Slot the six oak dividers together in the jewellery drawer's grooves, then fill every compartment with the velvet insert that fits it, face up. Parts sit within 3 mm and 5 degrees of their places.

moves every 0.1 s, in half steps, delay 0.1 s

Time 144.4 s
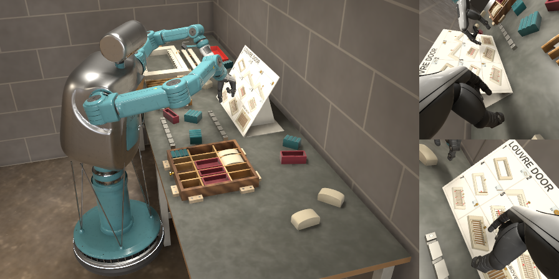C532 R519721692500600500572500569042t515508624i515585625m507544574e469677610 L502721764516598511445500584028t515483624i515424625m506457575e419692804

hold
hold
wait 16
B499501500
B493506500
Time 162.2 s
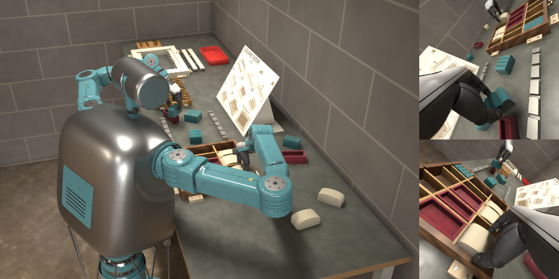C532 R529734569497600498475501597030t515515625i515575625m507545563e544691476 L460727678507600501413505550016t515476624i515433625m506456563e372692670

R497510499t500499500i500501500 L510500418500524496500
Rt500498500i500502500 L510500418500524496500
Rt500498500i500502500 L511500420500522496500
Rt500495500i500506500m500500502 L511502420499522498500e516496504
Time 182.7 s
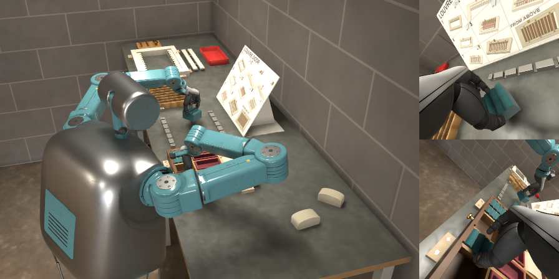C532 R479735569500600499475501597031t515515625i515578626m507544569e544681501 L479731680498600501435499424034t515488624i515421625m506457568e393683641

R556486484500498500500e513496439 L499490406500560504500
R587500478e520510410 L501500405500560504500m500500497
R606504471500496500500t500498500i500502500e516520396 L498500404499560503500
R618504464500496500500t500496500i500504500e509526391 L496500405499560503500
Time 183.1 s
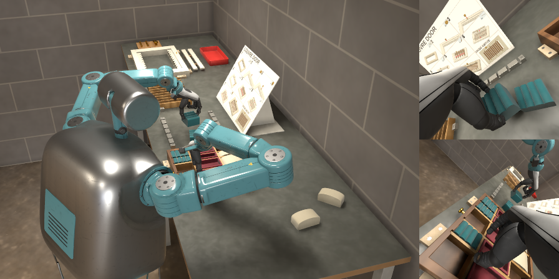C532 R490730566500600499474501597030t515516625i515578626m507544574e546679489 L478728660496600503409498458034t515488624i515421625m506456565e386683641

R622504460500496500500t500496500e500526396 L498500404502560503500m500499499
R623504457499496498500e495524406 L499502406502560503500
R619504455501496497500e488520419 L499500406501560502500
R614502450501496497500e485516430 L498500404501560502500
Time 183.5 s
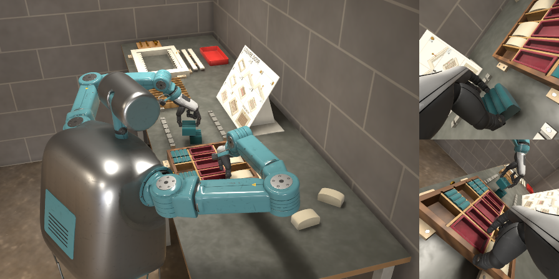C532 R515730558499600500471500596036t515512625i515581626m507544574e547685467 L478728640496600507400496500034t515488624i515421625m506456563e384683641

R611502445499496498500e485516442 L496500405501558502500
R608504440499496498500e484516449 L497502407502558503500
R605504437500496500500e484512452 L497500407501560502500
R599504432500496500500e484506461 L497500407503560501500
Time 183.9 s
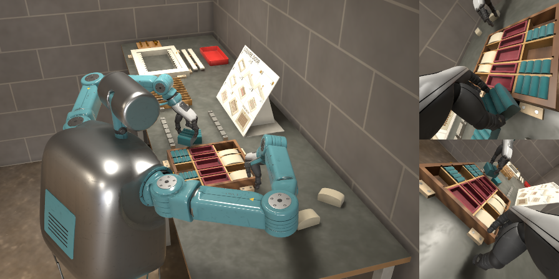C532 R539731546500600500469500595036t515512625i515582626m507544574e543689453 L477728620498600510410494542034t515488624i515421625m506456563e387684641

R595502429499494498500 L497500407503558501500
R591504425 L496500405503558501500
R589504421499496498500 L496500408502558499500
R582504423499496498500 L497500414502556499500
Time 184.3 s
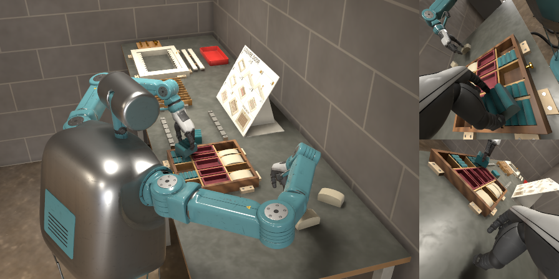C532 R559732531499600500466500594036t515512625i515582626m507544574e540690446 L476728600503599512436493576034t515488624i515421625m506456563e396684641

R573502430499496498500 L496500421502550499500e554494490
R556502445 L497500439502538499500e545494490
R538502462500498500500 L498498457500528500500
R520502482 L499498478
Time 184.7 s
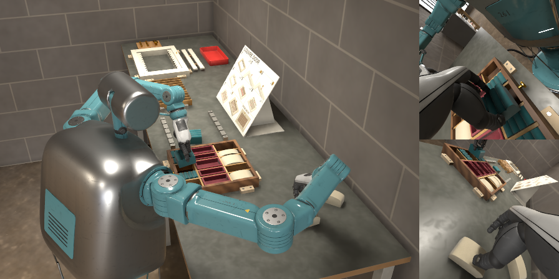C532 R575732516500600500463500593036t515512625i515582626m507544574e539691444 L476728584508599512467491594034t515488624i515421625m506456563e407683639

L500498493500504500500
R500500500
R500500500
hold
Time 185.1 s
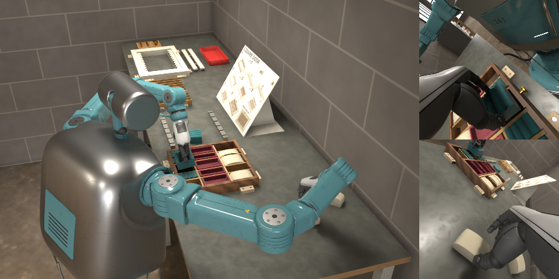C532 R577733513500600500463500593036t515512625i515582626m507544574e539691444 L476727581509599511474491596034t515488624i515421625m506456563e409684639

hold
hold
L499500503t502489499
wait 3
R497512502 L501502497499502498500
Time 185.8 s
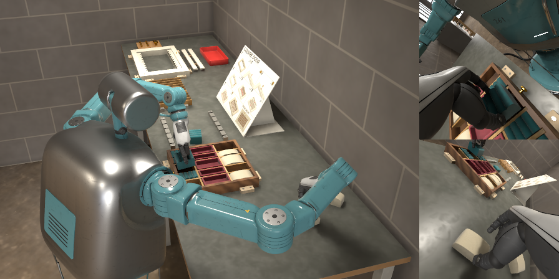C532 R577733513500600500463500593036t515512625i515582626m507544574e539691444 L475727581509599511473491596034t516488624i515421625m506456563e409684639

R496526505499500498500 L501506497
R497534502 L502514499499502498500
R498532501t500504500i500498500 L500520500
R498526501t500506500i500496500 L499518498
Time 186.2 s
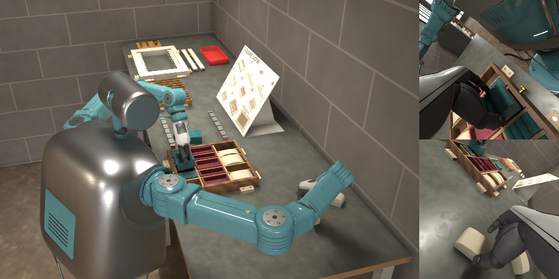C532 R577737514501600500463501593036t515512625i515582626m507544574e539692443 L476729581510599511474492596034t516488624i515421625m506456563e409685639

R500518500i500495500 L499510498498500501500
Rt500504500i500495500 L501508502492500507500
Rt500504500i500494500 L502508503485500513500
R500502500t500504500i500493500 L502510503484500512500
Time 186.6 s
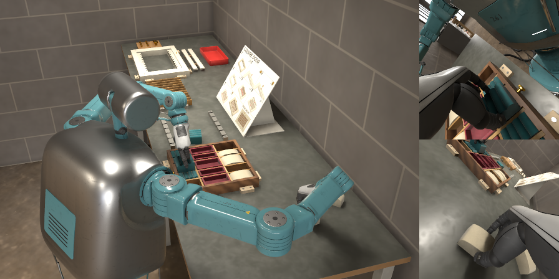C532 R577741514500600500463500593028t515517625i515577626m507544574e539693443 L476732581508599508475494597034t516488624i515421625m506456563e409687639

Rt500500499i500497500 L502514503487500510500t500492499i500508499
Rt500504499i500494499 L502516503t500497500i500503500
R499498503t501509499i501491498m500500497 L504518502t501500500i500499500
R494488513t501511499i501489498 Lt501501500
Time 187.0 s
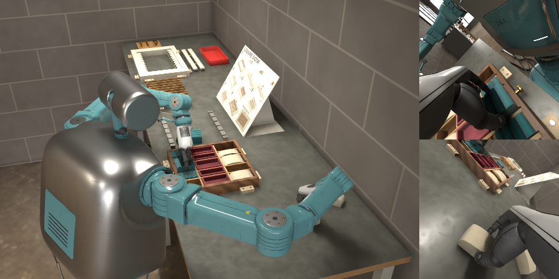C532 R577741514500600500463500593027t515517624i515574626m507544574e539693443 L476735581501600499475501597035t516488624i515421625m506456563e410692639

R484474528500502500500m500500497e505486509 L501504502t500502500i500498500
R469458550498502501500t500513498i501489498m500500497 Lt500503500i500498500
R457448573498502501500m500500497 Lt500506500i501494500m500500502
R446450591497502502500m500500497 Lt499505500i500494500m500501506
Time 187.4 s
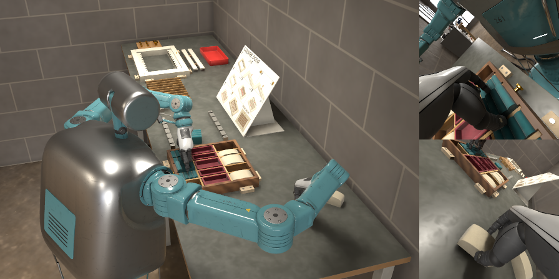C532 R573736520500600499464501593025t515518624i515573626m507544570e540691445 L476736582501600499475501597038t516490624i515419625m506456563e410692639

R441458601497504502500 L500496500i500496500m500502507
R438474605497504502500t501511498m500500497e522484561 L500472500t499503500m500501507
R436490606497502502500e520482571 L500448504499498498500t499500500m500500505e496470500
R436498606497502502500e518484580 L501460522500486500500t500498500
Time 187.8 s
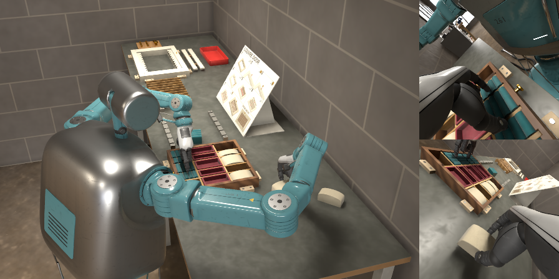C532 R561728540499600496466503594025t515519624i515573626m507544567e544688456 L476734582501600499475501597045t516495624i515413625m506457570e410691639

R436498606498504501500m500501497e514486584 L505486545500472500500t500498500m500499502
R436500606498504501500e509484587 L509504571498456501500
R439500607497504502500 L511506591500444500500t500498500i500501500
R438500605 L510506602500438500500t500497500i500503500
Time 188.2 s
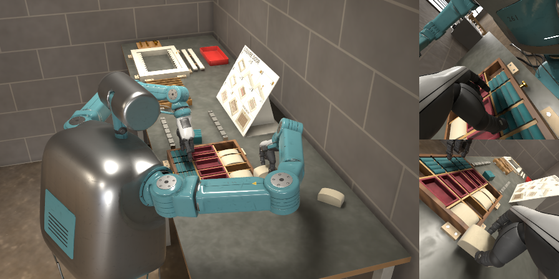C532 R548727563498600493468505595026t515518624i515573626m507545563e547684474 L477729591501600499457501590044t515494624i515413625m506456574e404688640

R438500605498504501500 L512506606500434500500t500498500i500501500
R438500605497504502500e480490606 L513508608501432502500t500497500i500503500
R436500606497504502500e471486609 L512506609501432502500t499500500i500499500
R436500606e462488607 L512506609502432499500t499500500i500499500
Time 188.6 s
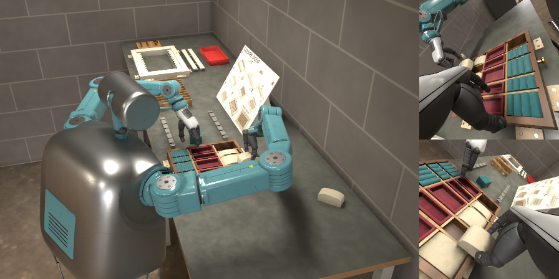C532 R535727585496599490470508595026t515518624i515573626m507545563e545682497 L480730613501600500420501560041t515491624i515415625m506456574e392688642

R438500605498502501500e452494606 L513506608502434499500t500501500i500499500e478488499
R443500597498504501500e445498601 L512506601500438500500e490486499
R447498588498504501500e441498589 L512504592500442500500
R459498570498502501500 L509504571503454501500
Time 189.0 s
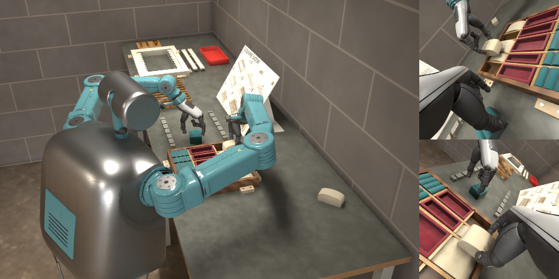C532 R522728607494599488472510596026t515518624i515573626m507545563e535681519 L483732636500600499401500516041t515492624i515415625m506456574e388686642

R471498549 L507504549503468501500
R486496524 L503502526500484500500
R495496507
hold
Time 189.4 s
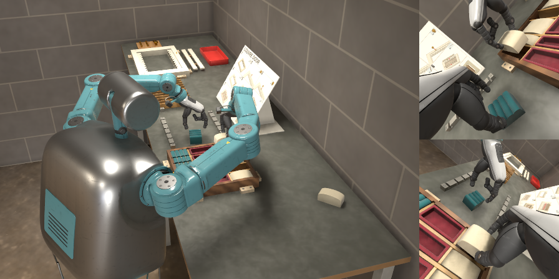C532 R515727618494599487473511596026t515518624i515573626m507545563e526681531 L484732647500600500400500491041t515492624i515415625m506456574e388685642

R500500500
hold
hold
R500504500500502500500 L499514498
R501510502 L496528498501500502500
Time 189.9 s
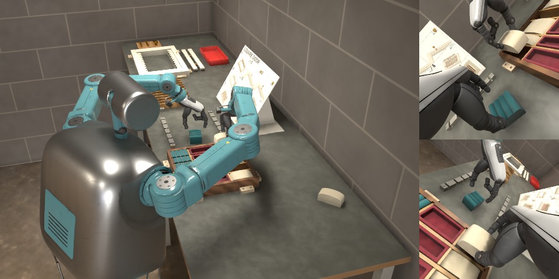C532 R515727619494599487473511596026t515518624i515573626m507545563e526681531 L484732647500600500400500491041t515492624i515415625m506456574e388685642

R501518502 L496536500
R500522500501500502500 L498534501t500498500i500503500
R500518500 L500528500t500495500i500505500
R503510501502500499500 L500518500
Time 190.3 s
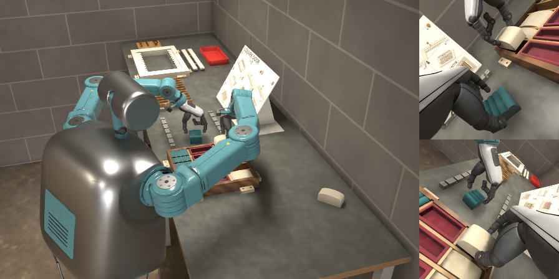C532 R515730619493599487474510596026t515518624i515573626m507545563e527683531 L483739647499600500400499491041t515492624i515415625m506456574e388688642

R502506499509500495500 L500510500t500496500i500505500
R501508497517500490500 Lt500497500i500505500
R501512495518500492500 Lt500497500i500505500
R500514493515500494500t501509499i501491499 Lt500496500i500505500
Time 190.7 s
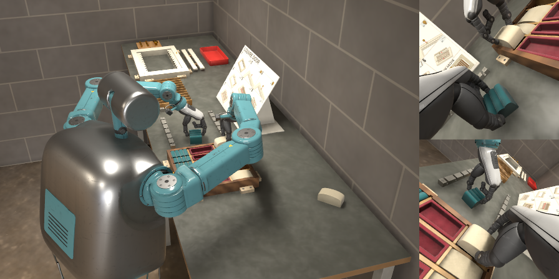C532 R515732619497600494474505596026t515518624i515573626m507545563e530684528 L483742647499600500400499491033t515486624i515422626m506456574e388689642

R500516496t500503500i500497500 L500500500t500499500i500502500
R499516498t499500500i500501500 L500498500t500495499i500505499m500500499
R499512498t500499500i500501500 L500488500t501491499i501509499m500500497
Rt500498500i500502500 L501474497t501490499i501510499
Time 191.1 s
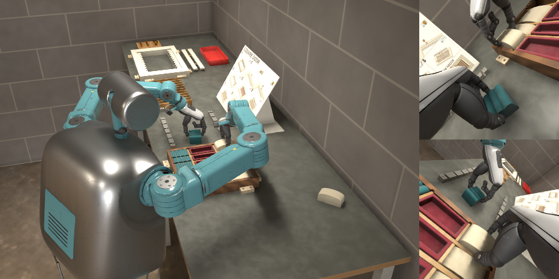C532 R515735618500600500474500597027t515517625i515574626m507545563e533685524 L483741647499600500400499491031t515486624i515423626m506456574e388689642

Rt500497500i500502500 L500458484502506499500t501488499i501511498m500500497
Rt500495500i500507500m500499502 L500448468503514501500i501511498m500500497
Rt500496500i500507499m500499506 L500448452501522502500m500500497
R498494501t500498500 L502458439501528502500m500500497e508476498
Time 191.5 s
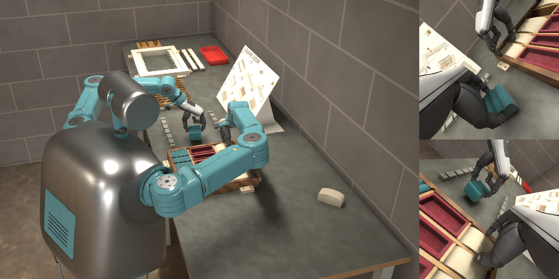C532 R515736618500600500474500597032t515514625i515577626m507545563e533685524 L483734644500600501400500495029t515485624i515425625m506456570e387686642

R498470501i500501500m500500506e497480499 L501474430501530502500
R503448498i500499500m500500506e498470497 L499490427504532502500m500500497
R521460484500506500500e510476481 L499498427504532502500
R542488464500512500500m500500503e525488460 L499500427501532502500m500500497
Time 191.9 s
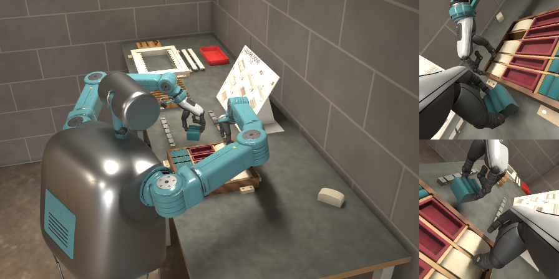C532 R515730618500600500474500597036t515512624i515582625m507544571e533682524 L483728630499600503401498517030t515485624i515425625m506456567e389682641

R565502444500516500500e538494437 L501500426501532502500
R582504430500520500500t500502500i500498500e542498425 L501500426503532501500
R591504422500524500500t500504500i500496500e540498417 L500500424503534501500m500499499
R597506419500526500500t500502500i500499500e534500416 L498500425503534501500
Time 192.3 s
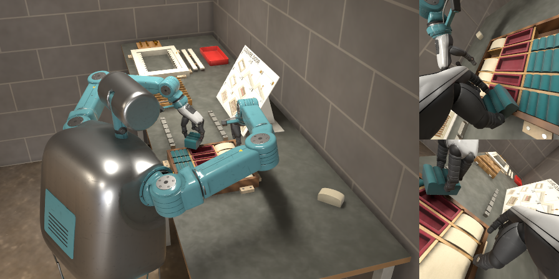C532 R527729607500600501485499599035t515513624i515580625m507544574e540680512 L483728614499600506408497539029t515485624i515425625m506456564e393682641

R598504418498526501500e527500415 L499500427503532501500
R599504415498524501500e521500416 L499500427503532501500
R597506416500524500500e516504419 L499500427503532501500
R597504416500526500500e511506422 L499500427503532501500
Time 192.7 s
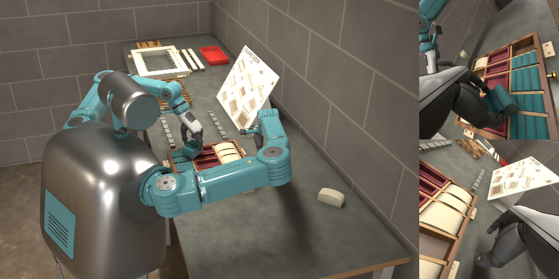C532 R548730589500600500504500600032t515515625i515579625m507544574e546680493 L483728598500600509421495560030t515485624i515425625m506455563e400681640

R597504416498526501500e507508432 L498500425503532501500
R598506418497526499500e503508436 L500500424502532499500
R598506418499526498500e500510440 L501500426502532499500
R598504418499526498500e498508448 L499500427502534499500
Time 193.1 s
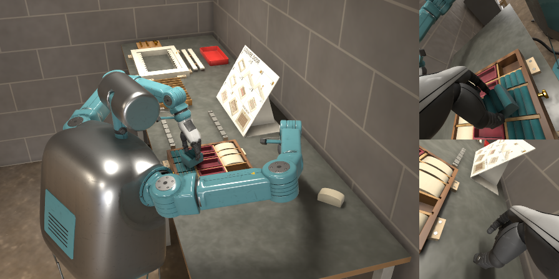C532 R569731572499600500523500597032t515515625i515579625m507544574e547682478 L483728583502599511437493577030t515485624i515425625m506455563e410680638

R599504415500526500500e497508455 L498500428503534501500
R598504418500524500500 L498500428503532498500
R591504422499524498500 L500500431503530498500
R582504430499522498500 L499500438502528499500
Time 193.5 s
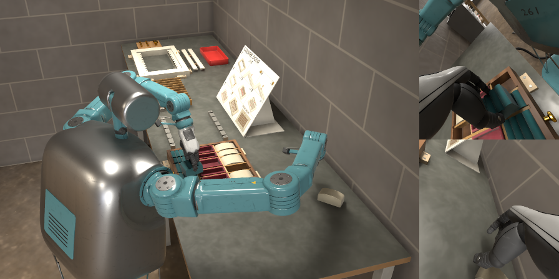C532 R589732554499600501540500591032t515515625i515579625m507544574e547684468 L483728567506599512457491590030t515485624i515425625m506455563e421679634

R565504444500516500500 L500498452500520500500
R547502461500512500500 L501498465500514500500
R524500482 L499498482
L500498496499502498500
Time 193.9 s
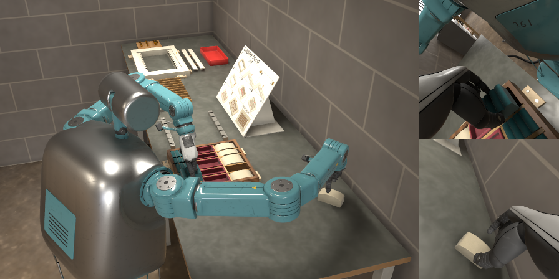C532 R604733541499600501552500586032t515515625i515579625m507544574e546686465 L483728556508599512472490596030t515485624i515425625m506455563e429679629

hold
L500500500
hold
hold
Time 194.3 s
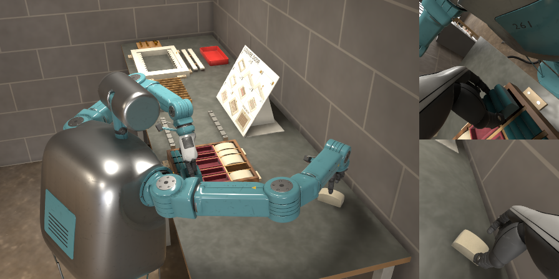C532 R605733541500600500553500585032t515515625i515579625m507544574e546686465 L483727555509599512473491596030t515485624i515425625m506455563e430679629

R497512502498500501500 L499504498503502501500
R496526505 L499510498
R498534504e502506503 L499518498503500501500
R498534501t500502500i500497500e500504500 L500522500
R500526500t500504500i500495500 L500516500
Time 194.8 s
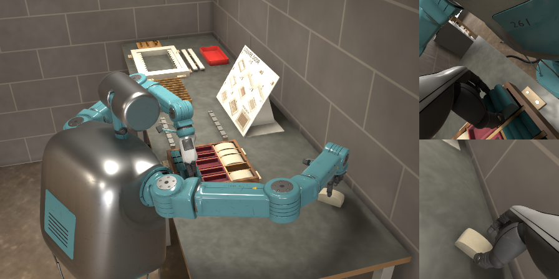C532 R604737541499600500553501585032t515515625i515579625m507544574e547687466 L482730555508599513474489596030t515485624i515425625m506455563e430680629

R500518500499500498500t500504500i500495500 L499510498
R500510500t500504500i500495500 L500508500491500505500
Rt500504500i500495500 L502508503484500512500
R500500500t500504500i500495500 L501510506482500513500
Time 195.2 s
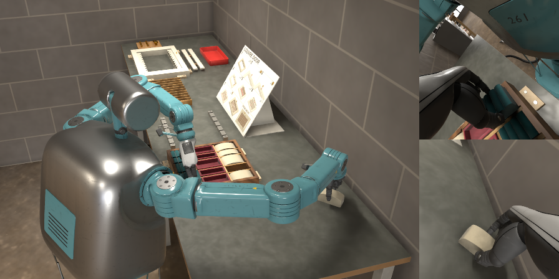C532 R604741541500600499552501585025t515519625i515574625m507544574e547688466 L482732555507599511474491596030t515485624i515425625m506455563e430682629

Rt500504500i500495500 L500512504487500510500t500491499i501508499
Rt500502500i500498500 L502512503493500504500t500497500i500503500
R498498501t500506499i501494499m500500499 L504512502t500501500i500499500
R487488505501496502500t501510498i502490498m500500497 Lt500501500i500499500
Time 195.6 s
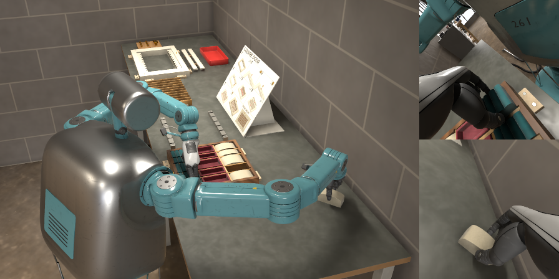C532 R604741541500600499552501585022t515521625i515571626m507544574e547688466 L483735556500600502474498597030t515485624i515424625m506455563e430688630

R473474513501492502500t501511498 Lt500502500i500498500
R452458525499486503500t501512498i501488498m500500497 Lt500502500i500498500
R432448534498480504500m500500497 Lt500505500i500494500m500500502
R415448544498474504500m500500497 Lt500503500m500501505
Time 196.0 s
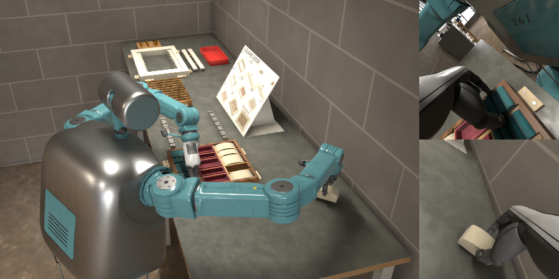C532 R598736544499600499548501588020t515522625i516570626m507544571e546686465 L483735556500600502474499597034t515487624i515422626m506455563e430689630

R403458549496470505500m500500497e499478510 L500496500m500500506
R398476552497470506500e501480518 L500472500m500500506e499478498
R398490552497470506500m500500497e502488524 L500450500m500500506e500464496
R398498552497470506500e503494529 L500458500m500501505
